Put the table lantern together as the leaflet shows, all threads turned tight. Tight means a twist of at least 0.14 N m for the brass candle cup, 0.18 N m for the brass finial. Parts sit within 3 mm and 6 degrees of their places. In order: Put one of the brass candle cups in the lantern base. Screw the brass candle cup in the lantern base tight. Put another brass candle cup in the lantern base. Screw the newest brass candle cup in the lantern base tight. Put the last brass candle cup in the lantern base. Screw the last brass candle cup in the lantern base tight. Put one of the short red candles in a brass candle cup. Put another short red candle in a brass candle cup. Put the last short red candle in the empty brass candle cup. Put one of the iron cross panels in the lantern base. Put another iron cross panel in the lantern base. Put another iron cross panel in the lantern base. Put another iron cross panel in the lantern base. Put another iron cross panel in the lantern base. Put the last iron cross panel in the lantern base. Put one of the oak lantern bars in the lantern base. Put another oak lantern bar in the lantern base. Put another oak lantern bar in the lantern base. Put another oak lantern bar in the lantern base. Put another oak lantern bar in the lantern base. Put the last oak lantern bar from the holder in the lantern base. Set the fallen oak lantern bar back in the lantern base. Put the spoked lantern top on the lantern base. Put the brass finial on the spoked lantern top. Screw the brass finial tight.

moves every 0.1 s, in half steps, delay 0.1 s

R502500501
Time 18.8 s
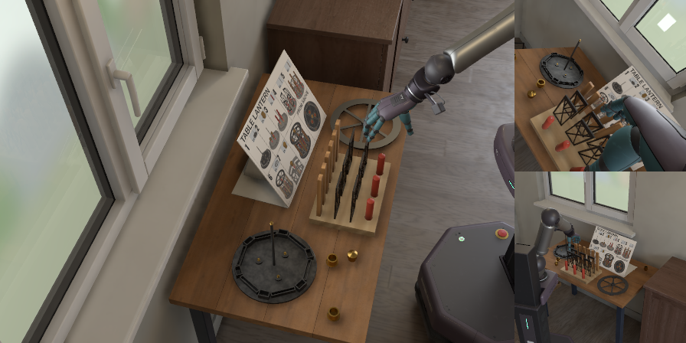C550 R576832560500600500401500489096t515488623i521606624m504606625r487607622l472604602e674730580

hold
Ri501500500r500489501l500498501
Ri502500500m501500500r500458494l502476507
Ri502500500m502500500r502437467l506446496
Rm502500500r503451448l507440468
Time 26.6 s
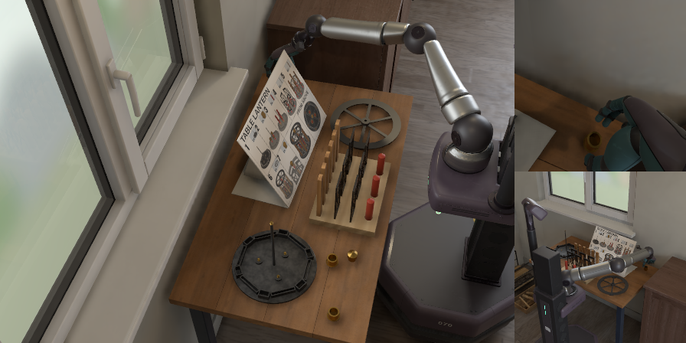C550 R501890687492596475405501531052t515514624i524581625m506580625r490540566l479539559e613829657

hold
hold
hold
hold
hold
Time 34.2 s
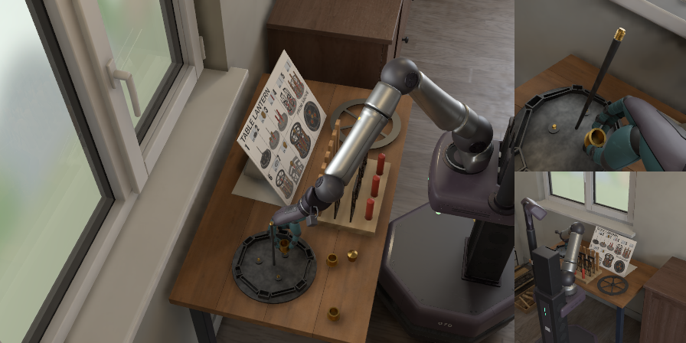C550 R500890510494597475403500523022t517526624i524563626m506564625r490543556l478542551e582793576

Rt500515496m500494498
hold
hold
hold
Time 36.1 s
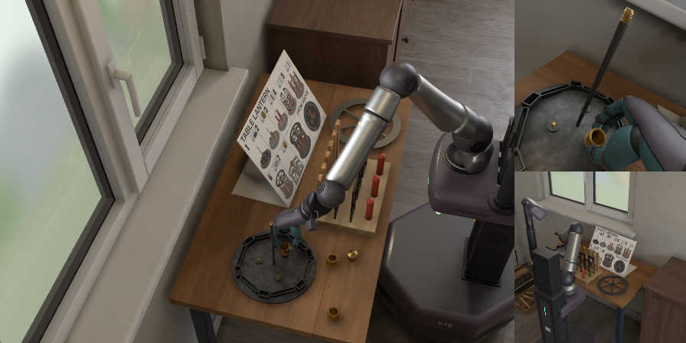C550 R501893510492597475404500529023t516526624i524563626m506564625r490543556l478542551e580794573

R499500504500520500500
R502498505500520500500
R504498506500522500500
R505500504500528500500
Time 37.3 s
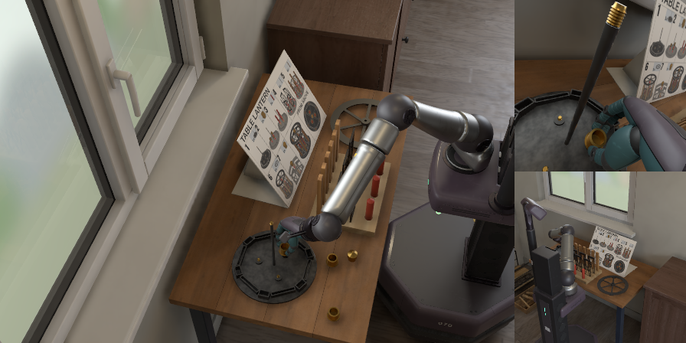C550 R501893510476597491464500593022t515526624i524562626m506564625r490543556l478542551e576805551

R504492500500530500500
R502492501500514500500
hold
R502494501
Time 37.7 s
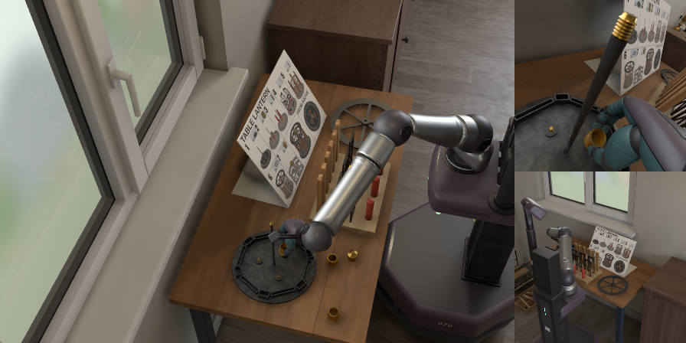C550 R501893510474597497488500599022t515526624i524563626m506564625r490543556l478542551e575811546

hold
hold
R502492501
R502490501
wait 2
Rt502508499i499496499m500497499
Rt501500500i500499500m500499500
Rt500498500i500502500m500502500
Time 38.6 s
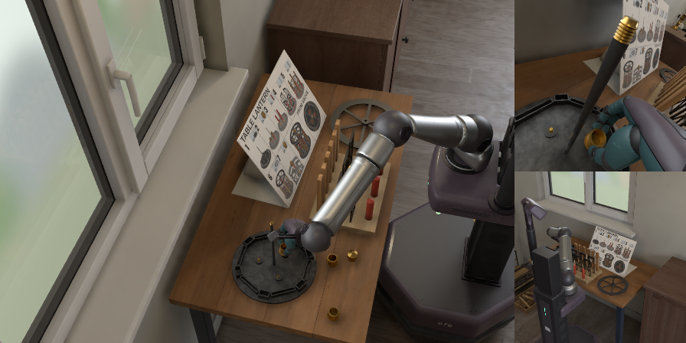C550 R501893510474597497489500599023t514526624i524563626m506565626r490543556l478542551e575811546

Rt500496500i500504500m500504500
Rt500490499i500512499m500511499r500499502l500499501
Rt500489499i500515499m500513499r500496503l501498505
Rt500493500r500498506l500499503
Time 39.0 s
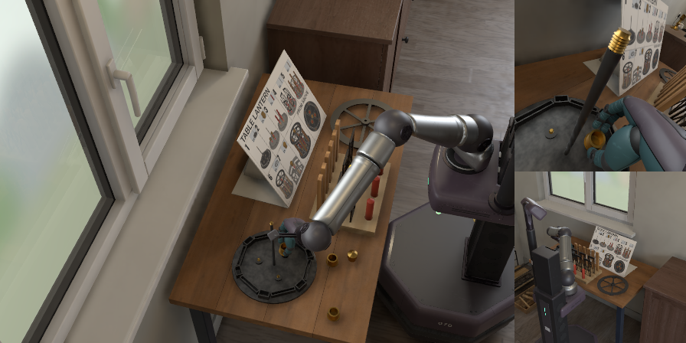C550 R501892510474596497489500599034t515521624i524569626m506570626r490543556l478542551e575811546

Ri499505500m501504500r500499504l501499505
Rr500500503l501499504
Rr500500502
R504502501500494500500r500500502l500499502
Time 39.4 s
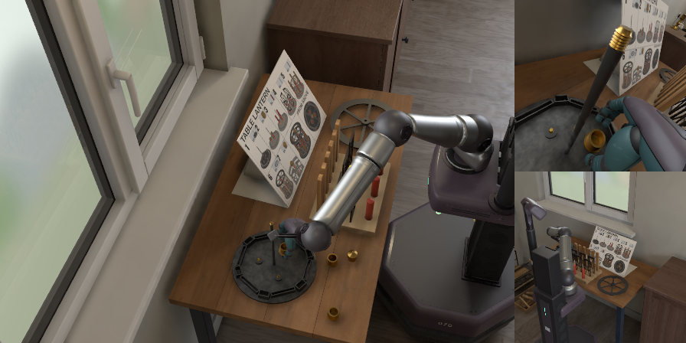C550 R501892510474597497489500599051t514514624i524580625m506579625r490540562l479540557e575811546

R503506503500486500500r500500502
R501506503500466500500r500500502l500500501e503478527
R500504504500440500500r500500502
R500500506500418500500
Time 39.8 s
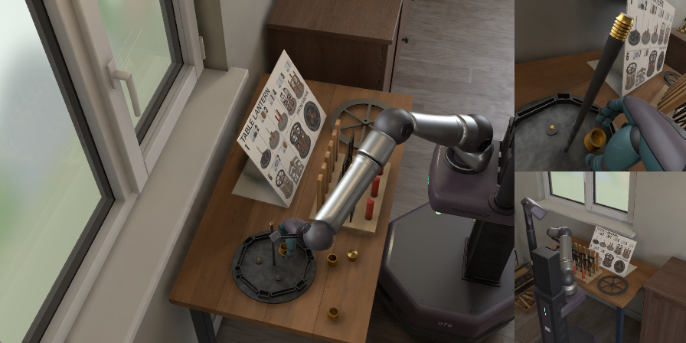C550 R501893510474597495481500598051t514514624i524580625m507579625r490540564l478539559e575809548

R500498506500406500500
R500498504500402500500e520446578
R499498504500402500500
R499498502500416500500
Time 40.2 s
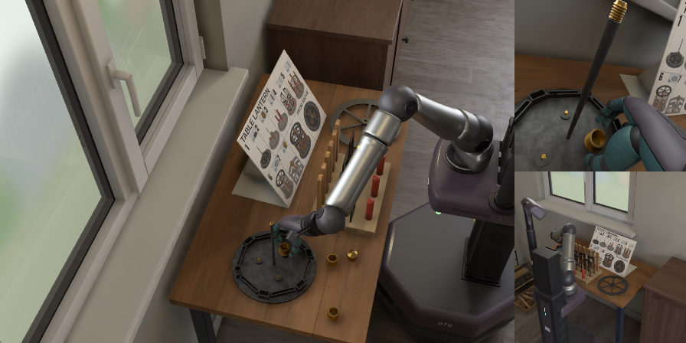C550 R501894510481597483434500575051t514514624i524580625m507579625r490540566l479539559e579799559

R501496503499440502500
R497496503497466501500
R486494508497484501500
R476496508
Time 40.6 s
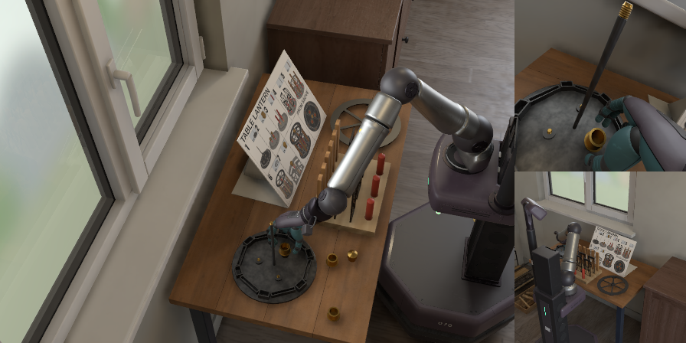C550 R501893510489597477409500542051t514514624i523580625m507579625r490540566l479539559e580795569

R468496505
R467498496
R467496485t501503500
R463498486
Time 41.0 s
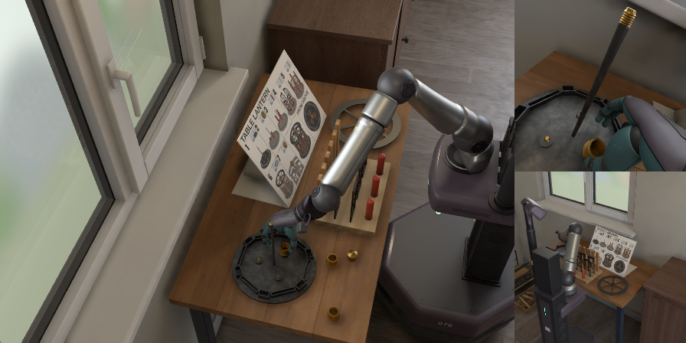C550 R496893511490597476408500539056t513508624i523580625m507579625r490540566l479539559e578796570

R451498500t502510500e472534500
R455498528t501510499
R475498555t500507499
R508496557t499502500
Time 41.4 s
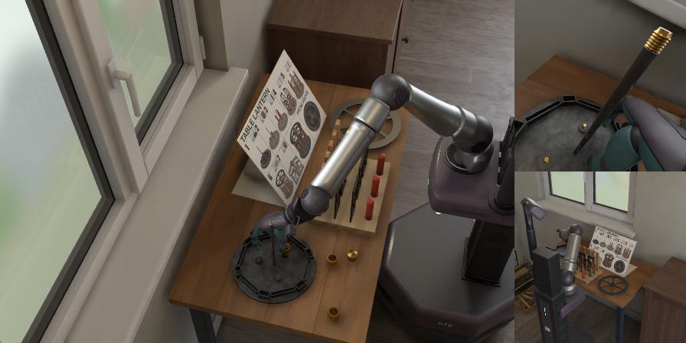C550 R488893510490597476408500539049t516515624i523580625m507579625r490540566l479539559e574801570

R538496540t499498500
R549498517t499497500
R546498498t499497500
R535500486t500494501
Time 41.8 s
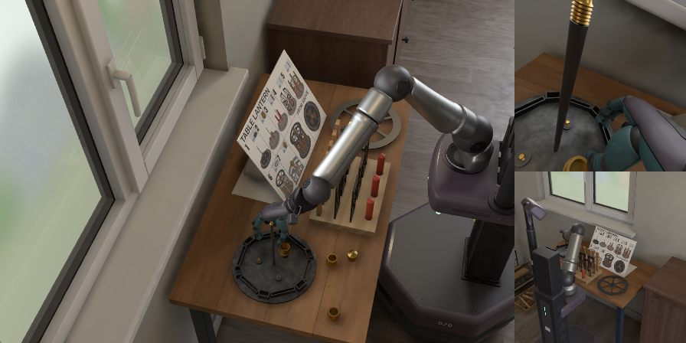C550 R492893518489596476408500540045t515519624i523580625m507579625r490540566l479539559e578797574

R523500474t501492501
R511500472t502491501
R500500472t505491501
R495500473t509492501
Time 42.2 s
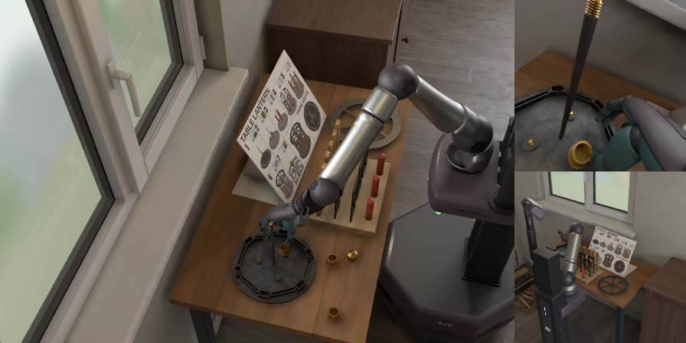C550 R496893516489597476408499540047t508518623i523580625m507579625r490540566l479539559e579795573

R495500473t513495501
R491500469t515501501
R482498469t514507501e480524486
R468498482t509510501
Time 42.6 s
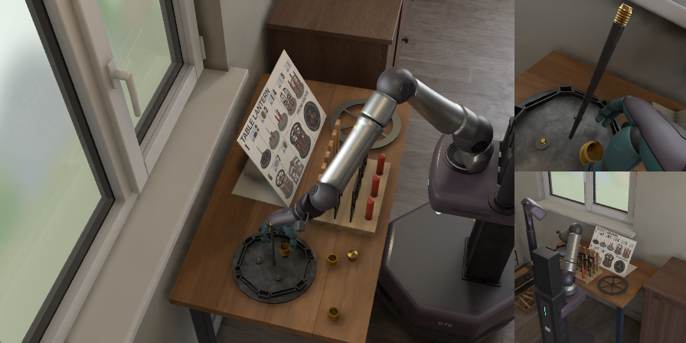C550 R495893511490597476408500539061t514504624i523580625m507579625r490540566l479539559e578797570

R455498500t503508500
R458496525t496504500
R476496551t493501500
R508498557t494500500
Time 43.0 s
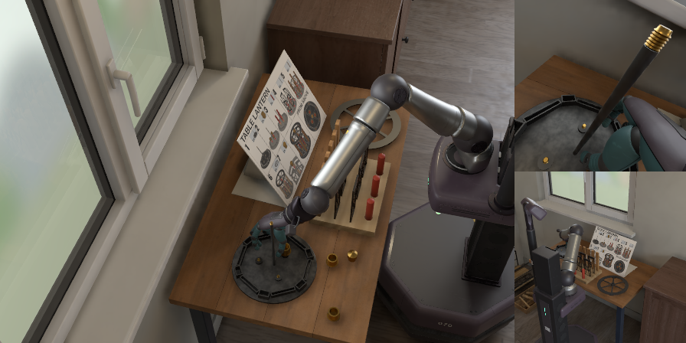C550 R488893510490597476408500539050t521514625i523580625m507579625r490540566l479539559e574801570

R538498540
R551498517
R548498497t499498500
R535500486t499494500
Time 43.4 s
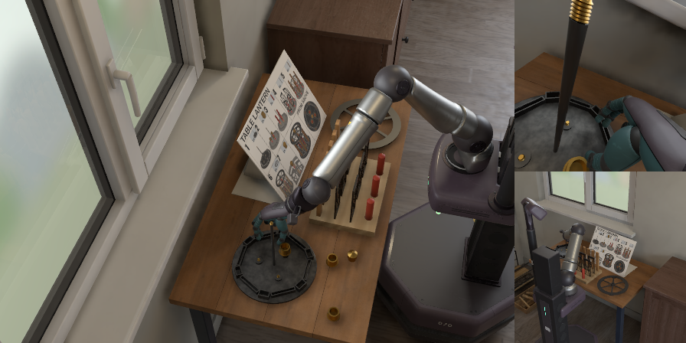C550 R491893518489596476408500540045t516519624i523580625m507579625r490540566l479539559e578797574

R523500474t500492500
R509500471t502492500e492510488
R500500472t505492501e486514491
R495500473500500500500t509493501
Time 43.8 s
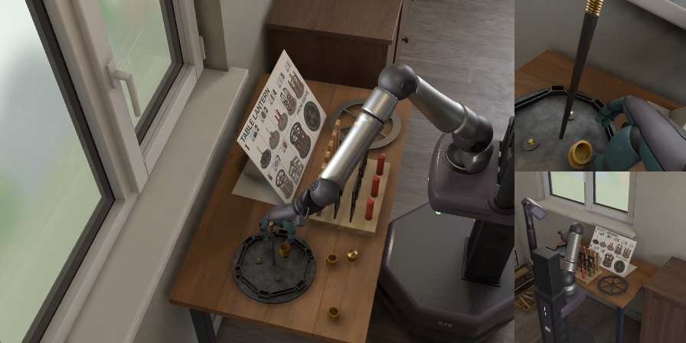C550 R496893516489597476408500540048t508517623i523580625m507579625r490540566l479539559e579795573

R495498474t512497501
R490498470t514502501
R482498469t513507501
R469498480t509510501
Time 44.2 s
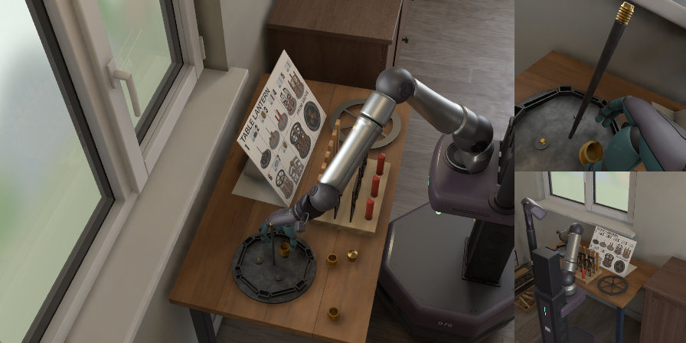C550 R495894511490597476408500539061t513504624i523580625m507579625r490540566l479539559e578797571

R455498500t504509500
R458498527t497505500
R476496551t494502500
R508498557t494500500
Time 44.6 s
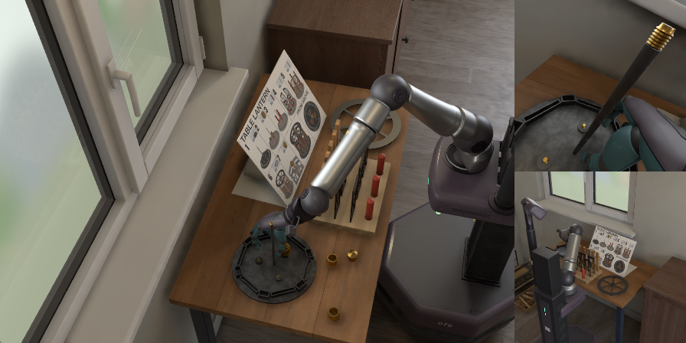C550 R488894510490597476408500540050t521515624i523580625m507579625r490540566l479539559e574801570

R538496540e522472526
R550498515
R546498496t499498500
R534500483t499495500
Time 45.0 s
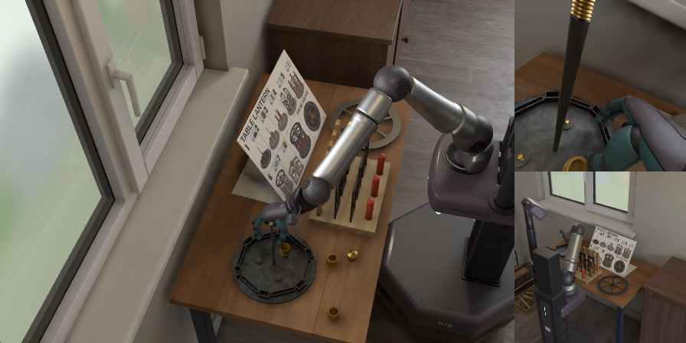C550 R492893518489597476408499540046t515519624i523580625m507579625r490540566l479539559e577797574

R522500476t501493500
R513500471t502491500
R508498469t505491501
R506498472t508491501
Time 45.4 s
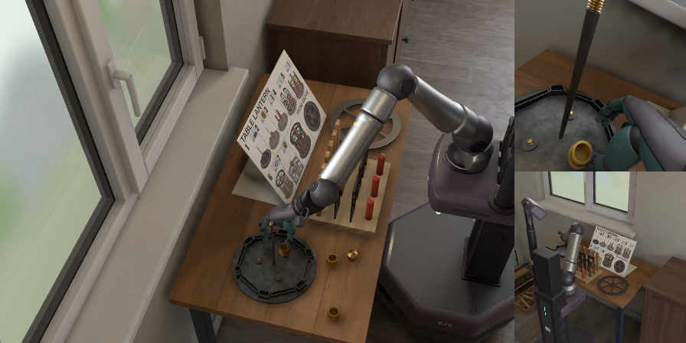C550 R496894516489597477408499540047t508518623i523580625m507579625r490540566l479539559e579796573

R503498480t512495501
Rt512501501
Rt509505501
Rt504506500
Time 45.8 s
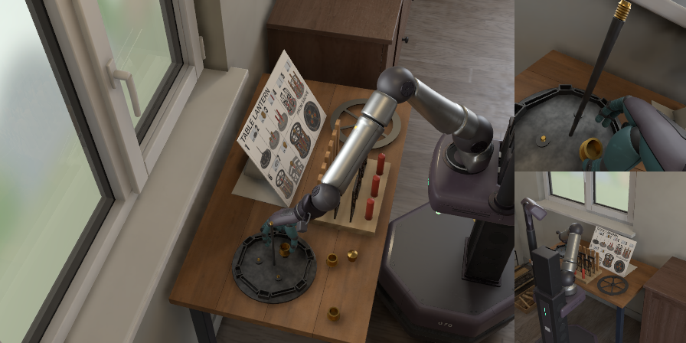C550 R497894512490597476408500539058t517507624i523580625m507579625r490540566l479539559e579796571

Rt502507500
Rt500508500
Rt500509500
Rt499510500
R497496501t499511500
R492496499t498512499
R485496494t498512499
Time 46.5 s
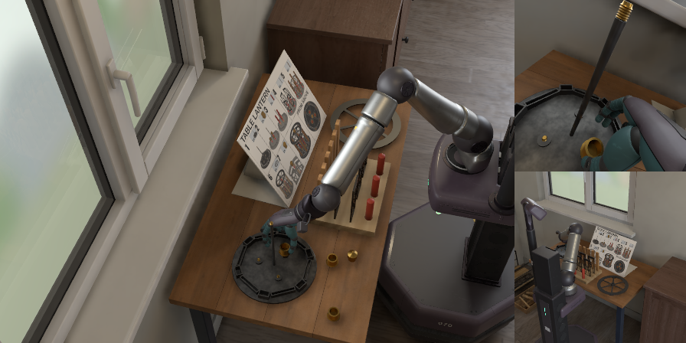C550 R497894512490597476408500539055t518509625i523580625m507579625r490540566l479539559e579796571

R478496485t499513499
R470496482t499515499
R457498494t499516499
R449498515
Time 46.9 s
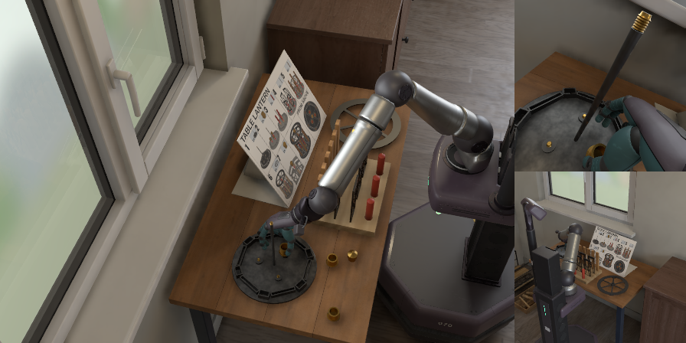C550 R494893509490597476408500539053t517512625i523580625m507579625r490540566l479539559e577799569

R464498544
R491498558t499498500
R526496550t500492500e516476532
R548498527t500491501
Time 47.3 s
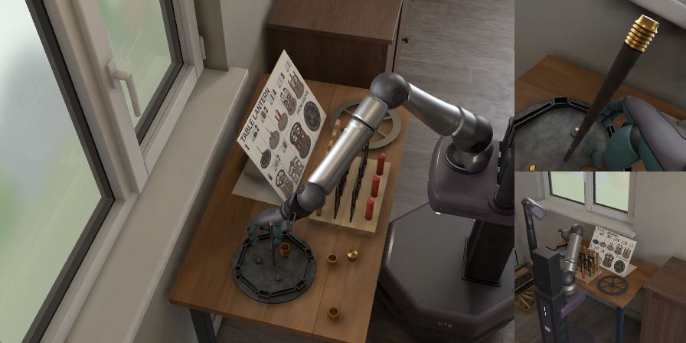C550 R487894514490597477408500540041t515524624i523580625m507579625r490540566l479539559e575800572

R550498504
R540498492
R527500480t500493500
R516500474t501492500
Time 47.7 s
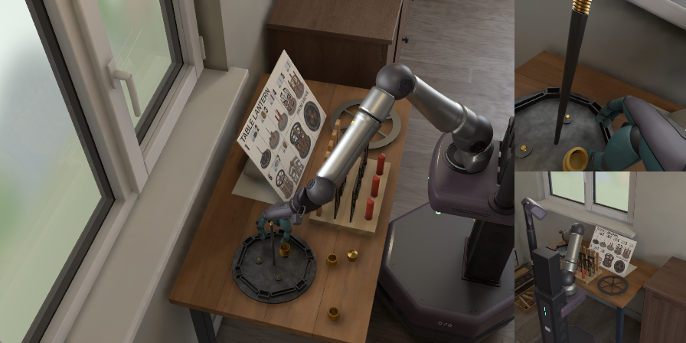C550 R494893518489597476408499540044t514520624i523580625m507579625r490540566l479539559e579796574

R505500470t503490500
R498498471t506490501
R495498473t510492501
R494498472t514496502
